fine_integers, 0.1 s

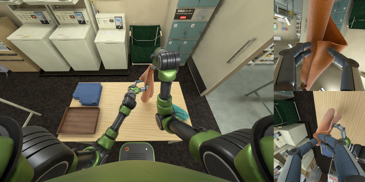R 597 -110 1386, 41 9 -91, -91 1 -41, 0, tips 0 -11 145, 12 3 146, -12 5 147. L 604 -64 1186, 66 -73 -17, 72 68 -9, 44, tips 0 31 146, 12 -30 146, -12 -29 146. Base. Head 0 57. Camera 125 0 1831, 53 0 -85, 0 -100 0
59736,-10957,138582,-19537,19409,-3284,0,0,-1133,14462,1151,346,14597,-1152,468,14696,60415,-6388,118606,6428,16706,-6744,4367,0,3113,14568,1152,-2983,14641,-1151,-2944,14633,0,0,0,-17,9986

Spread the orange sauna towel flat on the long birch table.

59729,-10941,138600,-19538,19409,-3269,0,0,907,13423,1152,-1275,13776,-1152,-1264,13803,60409,-6386,118610,6429,16705,-6744,4371,0,3120,14564,1151,-2993,14635,-1152,-2947,14625,-14,20,5,-15,9986
